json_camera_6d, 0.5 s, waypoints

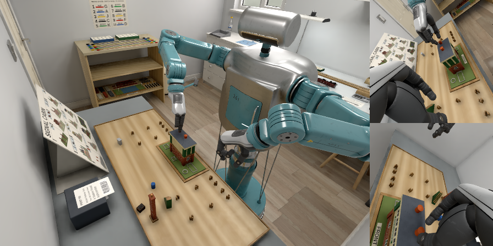R -22 13 834, -4 81 59, 6 59 -81, 8, tips 15 31 124, 15 64 126, 7 44 74. L 135 112 614, -4 81 59, 80 38 -47, 15, tips 15 -25 125, 15 -68 125, 7 -43 74. Base. Camera 680, 4 -81 -59
{"right": {"position": [-0.022, 0.013, 0.834], "rotation": [0.998, -0.003, 0.066, 0.056, 0.590, -0.806], "gripper": 0.008, "thumb": [0.015, 0.031, 0.124], "index": [0.015, 0.064, 0.126], "middle": [0.007, 0.044, 0.074]}, "left": {"position": [0.135, 0.112, 0.614], "rotation": [0.602, -0.452, 0.658, 0.798, 0.383, -0.466], "gripper": 0.015, "thumb": [0.015, -0.025, 0.125], "index": [0.015, -0.068, 0.125], "middle": [0.007, -0.043, 0.074]}, "base": [0.000, 0.000, 0.000]}

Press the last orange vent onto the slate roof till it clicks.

{"right": {"position": [-0.021, 0.013, 0.834], "rotation": [0.998, -0.004, 0.067, 0.056, 0.590, -0.805], "gripper": 0.000, "thumb": [0.015, 0.039, 0.124], "index": [0.017, 0.053, 0.125], "middle": [0.007, 0.044, 0.074]}, "left": {"position": [0.135, 0.112, 0.614], "rotation": [0.594, -0.455, 0.663, 0.803, 0.376, -0.462], "gripper": 0.015, "thumb": [0.015, -0.025, 0.125], "index": [0.015, -0.068, 0.125], "middle": [0.007, -0.043, 0.074]}, "base": [0.001, 0.000, 0.000]}
